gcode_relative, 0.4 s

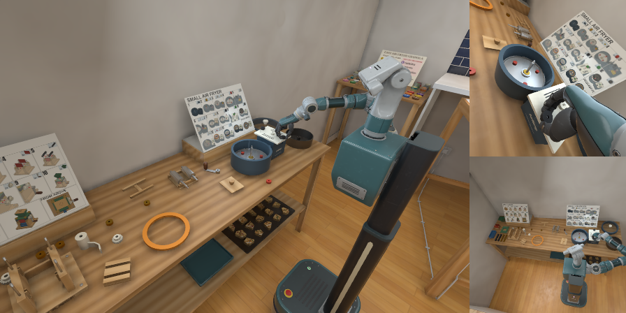R 517 -194 148, 2 1 -100, 81 59 2, 17, tips 14 30 124, 24 60 124, 7 65 126, -10 43 56, -22 42 51. Base. Camera -130 884 815, 57 -61 -55, -71 -71 5

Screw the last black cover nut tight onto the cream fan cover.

G91 G1 X0.0 Y0.0 Z0.0 A0.0 B0.0 C0.0 S19.7
M100 (thumb) -8.4 -32.3 13.3
M100 (index) 2.6 12.5 4.5
M100 (middle) 1.6 21.0 9.6
